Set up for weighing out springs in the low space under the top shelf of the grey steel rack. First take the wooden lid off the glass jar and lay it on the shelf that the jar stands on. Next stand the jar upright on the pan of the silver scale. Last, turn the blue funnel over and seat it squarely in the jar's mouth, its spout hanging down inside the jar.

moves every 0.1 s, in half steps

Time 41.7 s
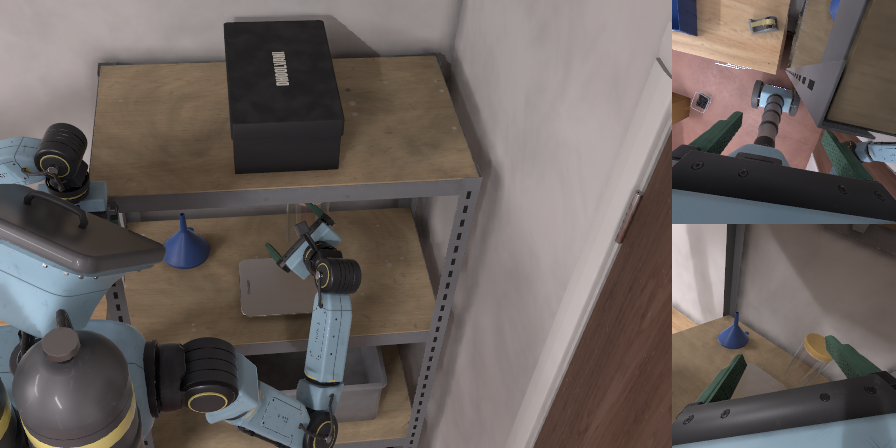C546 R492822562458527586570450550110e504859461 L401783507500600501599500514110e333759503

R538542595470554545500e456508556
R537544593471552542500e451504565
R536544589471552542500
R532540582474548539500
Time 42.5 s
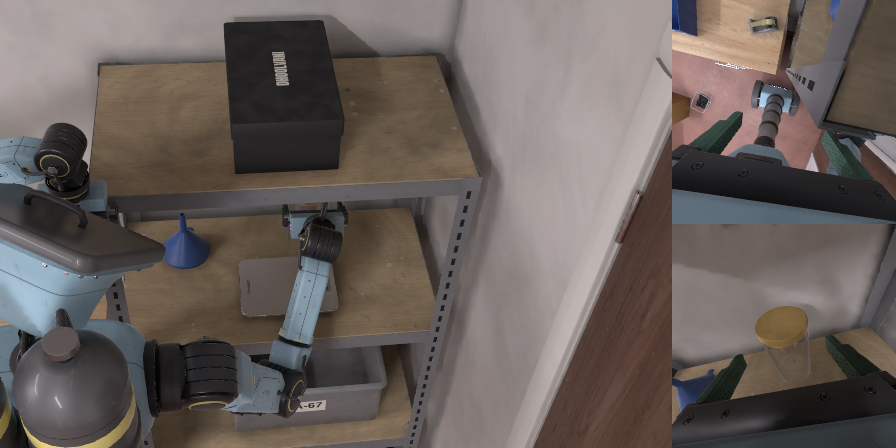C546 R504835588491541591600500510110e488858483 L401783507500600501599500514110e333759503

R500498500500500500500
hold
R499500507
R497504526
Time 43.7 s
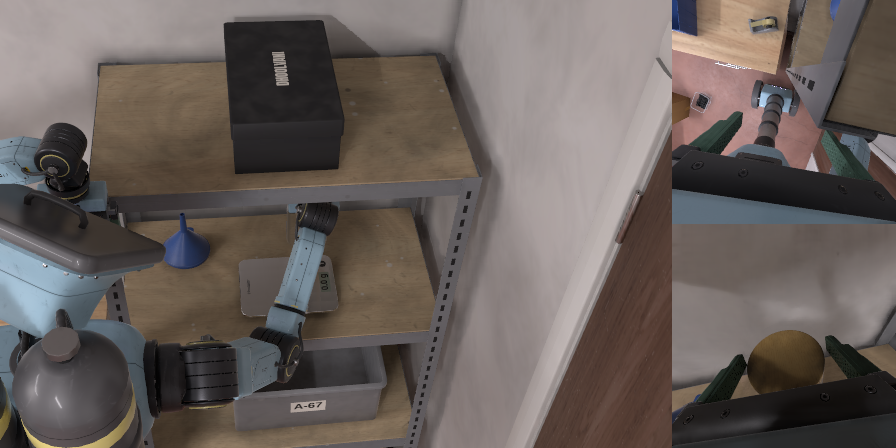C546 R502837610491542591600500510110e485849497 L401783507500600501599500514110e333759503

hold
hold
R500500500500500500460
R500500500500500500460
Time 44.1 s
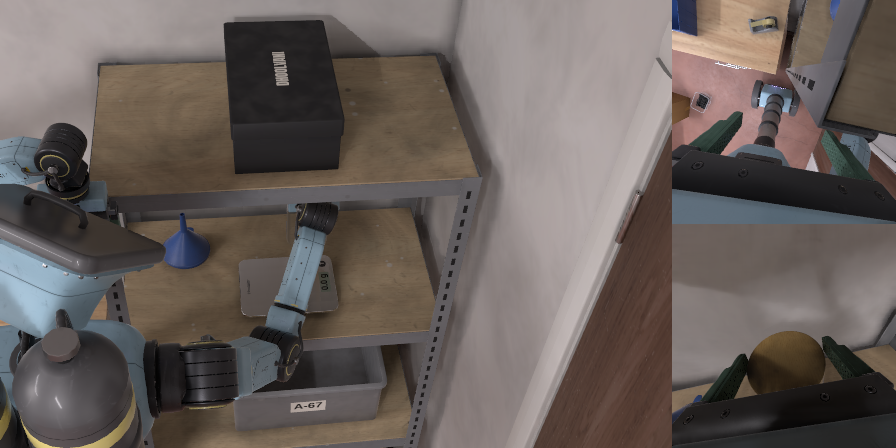C546 R502837610491542591600500510102e485849497 L401783506500600501599500514110e333759503

R500500500500500500460
R500500500500500500490
R500488500500500500490
R500450500500500500490
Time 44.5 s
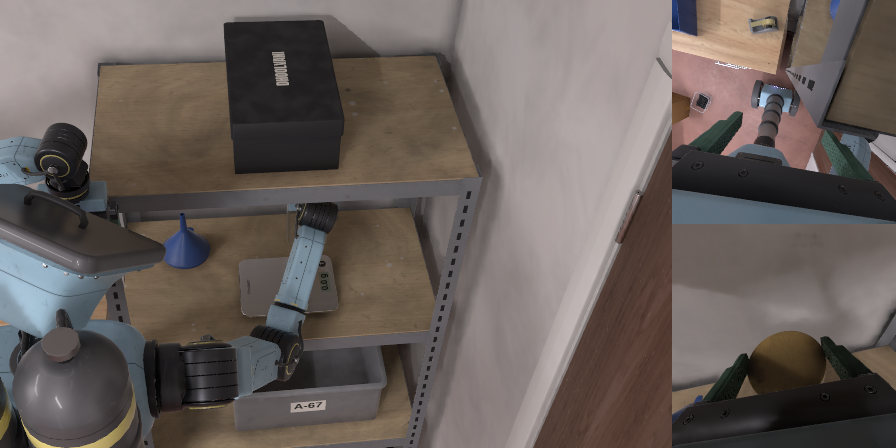C546 R501835610491542591600500510098e486849498 L402783507500600501599500513110e333759503

R500428500
R502452499
hold
R500500500
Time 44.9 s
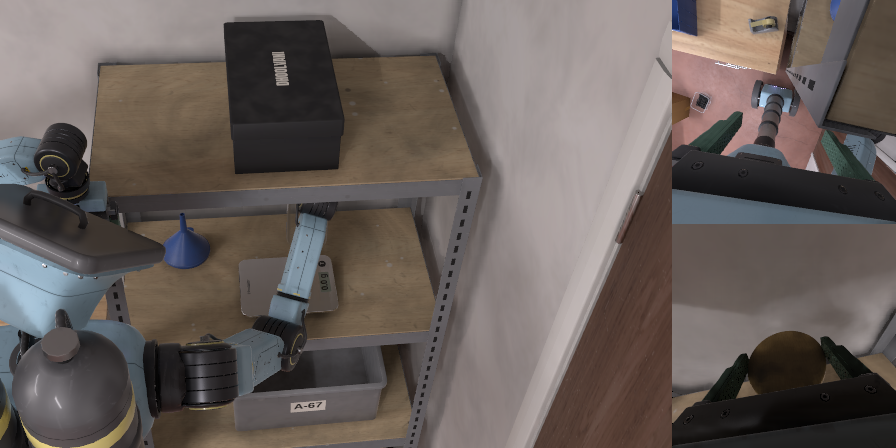C546 R502827610491542590600500510098e487845501 L401783506500600501599500513110e333759503

hold
hold
hold
R516502492500502500500
R536504483500506500500e508506489
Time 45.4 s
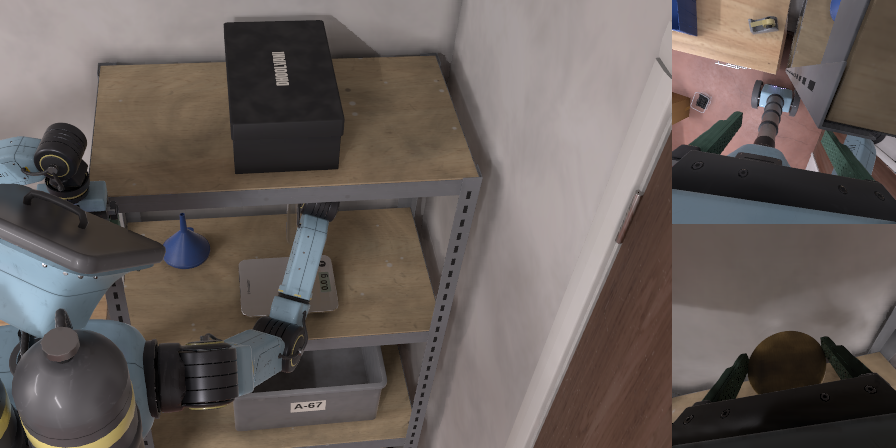C546 R504827609492542591600500509098e488845500 L401783507500600501599500514110e333759503

R565508469500508500500e519510480
R585512460500510500500e531512472
R594514456500510500500e537510467
R590520456500512500500e533510467
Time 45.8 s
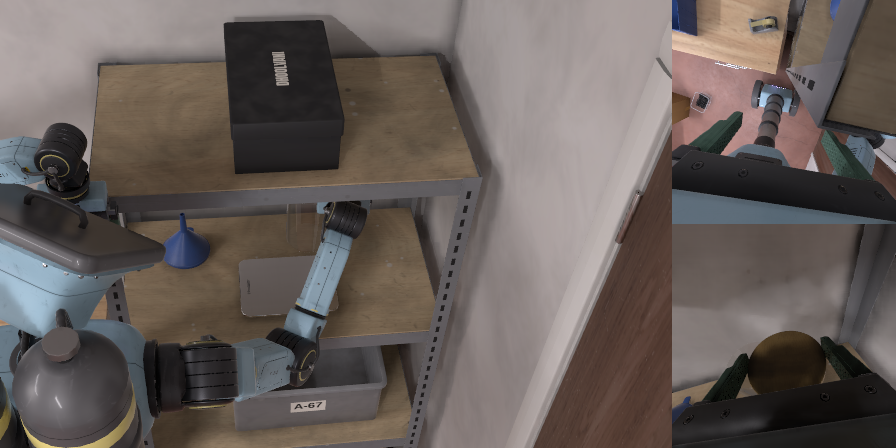C546 R522829600499541591600500501098e494847494 L402783507500600501599500514110e333759503

R572540464500512500500e520518466
R552562475500510500500e504526467
R531584486500510500500e491530467
R518600491500510500500e480532467
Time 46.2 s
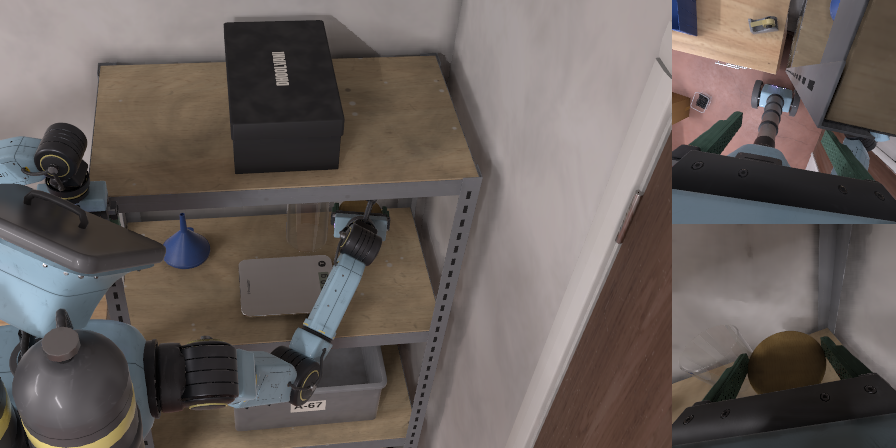C546 R532844595506541591600500493098e495852487 L402783507500600501599500513110e333759503

R514606493500510500500e477530471
R513604494500510500500e479526474
R511598495500508500500e482520480
R509586496500506500500
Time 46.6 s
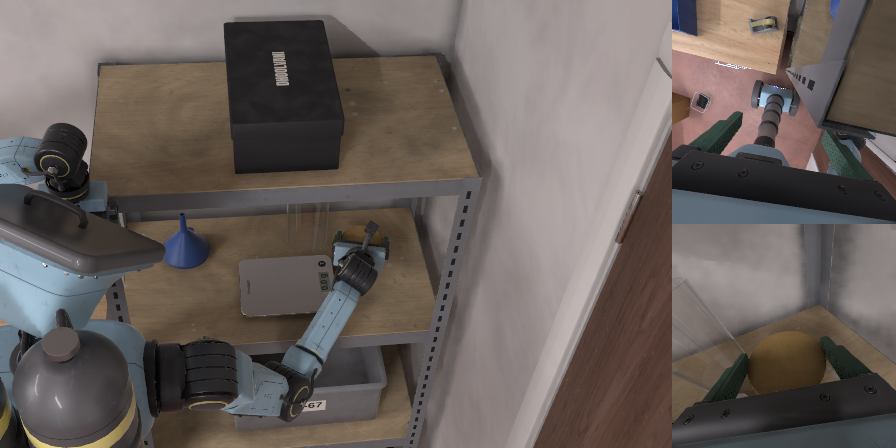C546 R535867593512541590599500487098e491858481 L402783507500600501599500513110e333759503

R505564496500504500500
R501544497
R500526500
R500514500500500500514
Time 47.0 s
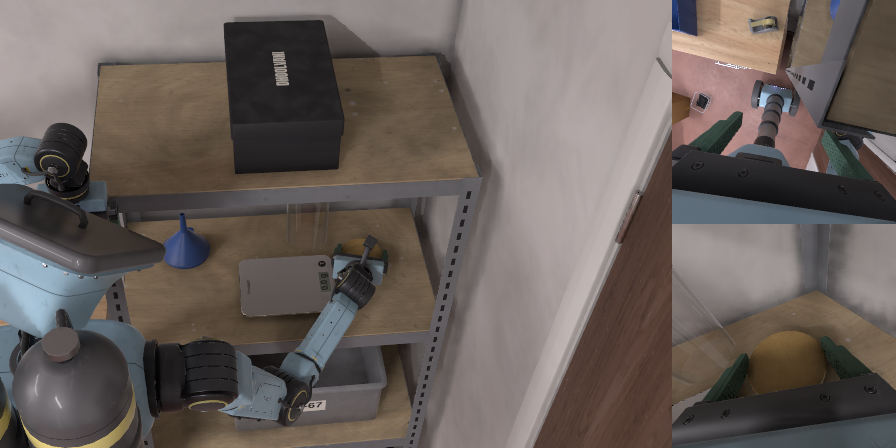C546 R535875593513541590599500486098e490859480 L401783507500600501599500514110e333759503

R500506500
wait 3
R500500500
hold
hold
R499480494
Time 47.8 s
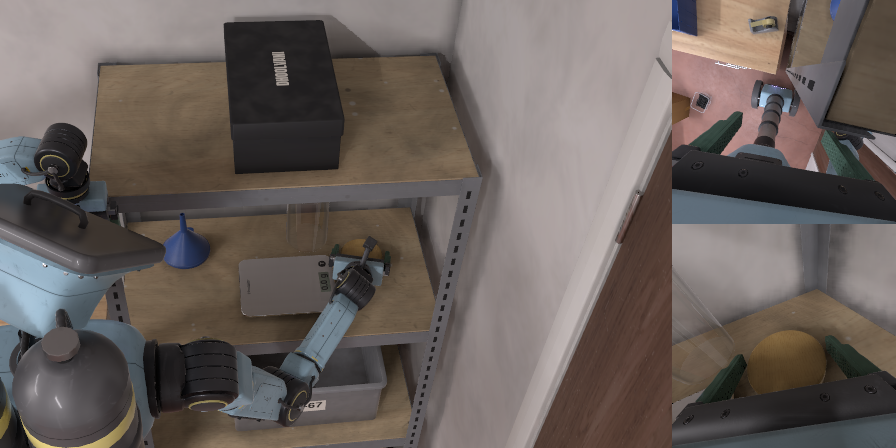C546 R535876593513541590599500486110e490859479 L401783507500600501599500514110e333759503

R497458488
R482446486500498500500
R464446484503492501500
R438454481506486499500e479516479
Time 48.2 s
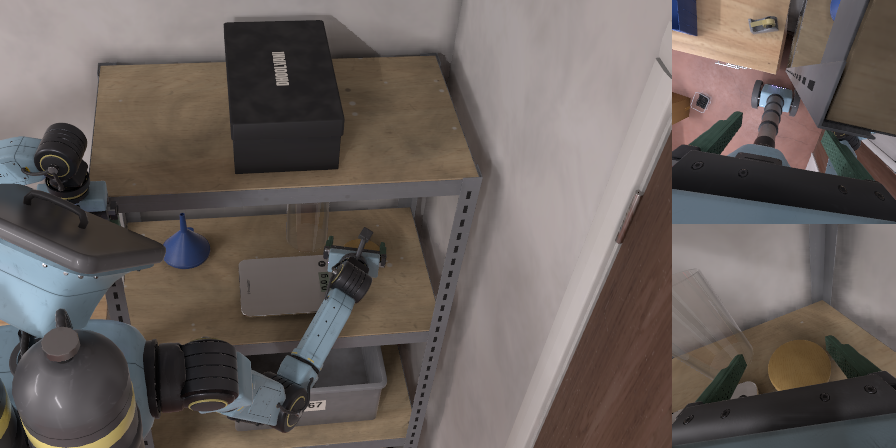C546 R530864589509540591599500490110e489861477 L401783507500600501599500514110e333759503

R418462481509482500500
R409460490509482500500
R411458498509482500500
R421464502509484500500
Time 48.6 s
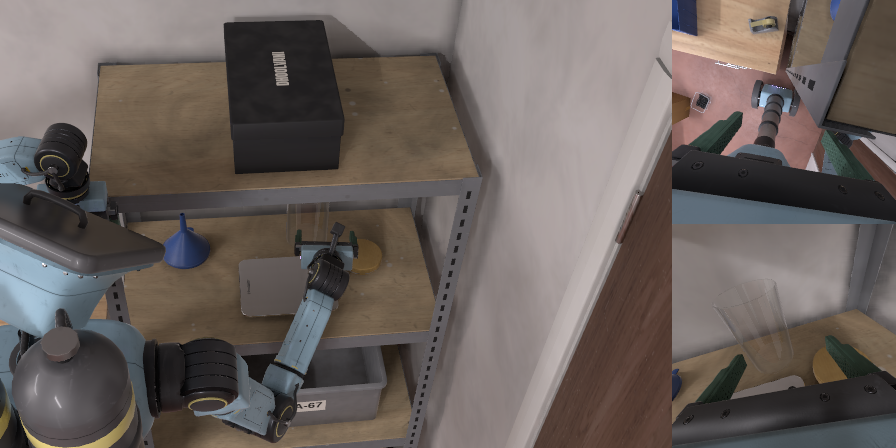C546 R510855588497534594600500503110e483864473 L401783507500600501599500513110e333759503

R435470504506486499500
R464482504503490501500
R487492501
hold
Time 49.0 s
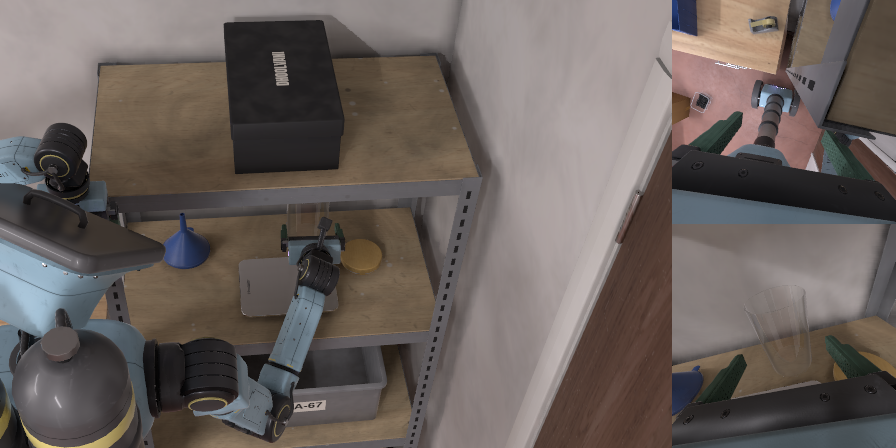C546 R503852588492532594600500508110e482865473 L401783507500600501599500514110e333759503

hold
R499508521
R496514544
R492518559e488484545
